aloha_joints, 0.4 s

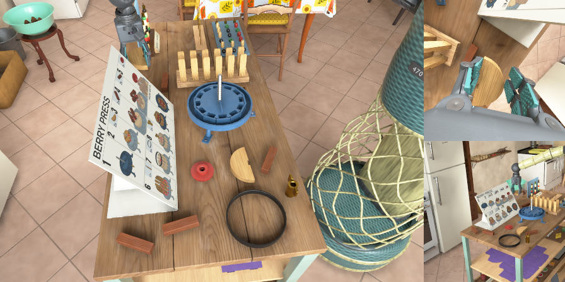R joints 118 42 38 71 -58 -68 -76, 891 -472 147, 1 -1 -100, 100 1 1, 56. Torso joints 646. Base. Camera 909 414 726, -19 -61 -77, -95 32 -1
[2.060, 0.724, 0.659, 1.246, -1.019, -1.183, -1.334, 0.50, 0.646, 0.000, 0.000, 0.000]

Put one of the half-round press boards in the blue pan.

[2.198, 0.724, 0.636, 1.369, -1.002, -1.237, -1.215, 0.42, 0.646, 0.000, 0.000, 0.000]
